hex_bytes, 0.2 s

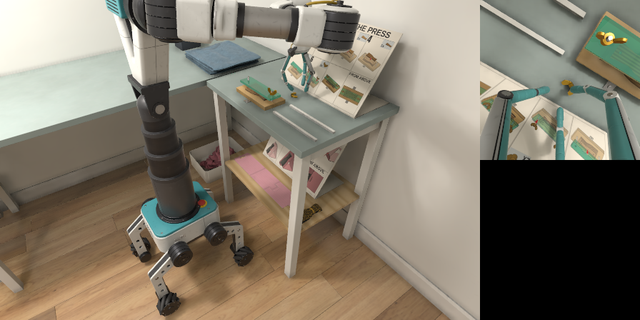R 215 539 1108, 10 99 0, -53 5 85, 50, tips 0 -32 199, 27 16 200, -27 16 199. Base. Camera 1382, -3 63 77, 100 5 0

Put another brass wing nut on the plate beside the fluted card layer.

808800851800800800B65800800800800800800800800800800800800
